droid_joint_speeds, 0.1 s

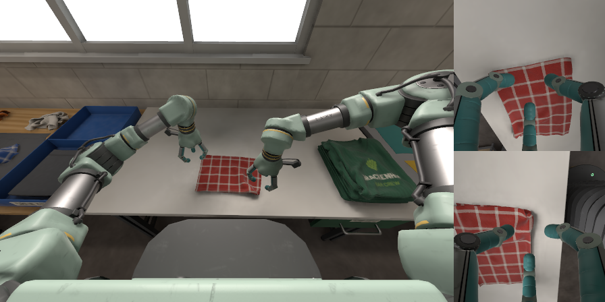R joints 102 32 -120 121 -115 76 102, 405 -138 949, -1 0 -100, -81 59 0, 48, tips 0 -32 146, 28 16 147, -28 16 146. L joints 65 27 -63 92 117 -133 -58, 527 144 948, -1 0 -100, 96 27 -1, 48, tips 0 32 147, 28 -16 146, -28 -16 146. Torso joints 430. Base. Head 0 49. Camera 105 0 1462, 66 0 -75, 0 -100 0

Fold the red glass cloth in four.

[-0.16, -0.27, 0.10, -0.13, -0.09, 0.06, 0.54, 0.66, 0.000, 0.000, 0.000, 0.000, 0.000, 0.000, 0.000, 0.000, 0.000, -0.03, -0.56, 0.22, -0.73, -0.37, -0.06, -0.52, 0.66, 0.000, 0.000, 0.000, 0.000, 0.000, 0.000, 0.000, 0.000, 0.000, 0.000, 0.000, 0.000, 0.00, 0.00, 0.00]
